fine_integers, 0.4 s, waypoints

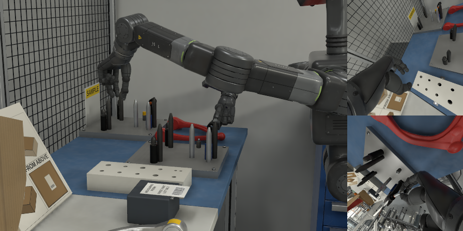R 403 -190 124, 1 100 0, 17 0 -98, 2, tips 16 39 124, 24 57 125, 6 56 125, -10 42 56, -22 41 51. L 632 218 283, 0 0 -100, -76 65 0, 32, tips 15 -23 124, 24 -70 126, 6 -71 125, -10 -40 66, -21 -39 59. Base. Camera 157 1599 562, 21 -95 -23, -98 -22 0
40285,-18993,12429,-15661,-1321,-1419,245,1565,3869,12400,2421,5666,12533,615,5562,12511,-972,4236,5615,-2175,4119,5086,63244,21759,28275,13112,-28500,33,3212,1490,-2344,12427,2363,-7044,12554,650,-7069,12512,-1014,-4041,6614,-2117,-3919,5945,0,0,0

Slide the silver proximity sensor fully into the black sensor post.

40240,-17756,12628,-15593,-1218,-1459,0,1621,4839,12054,2276,5175,12371,595,5087,12308,-984,4217,5620,-2116,4072,5167,63250,21763,28281,13115,-28500,30,3155,1506,-2350,12429,2344,-7077,12554,647,-7077,12508,-1016,-4040,6626,-2163,-3929,5863,3,14,1
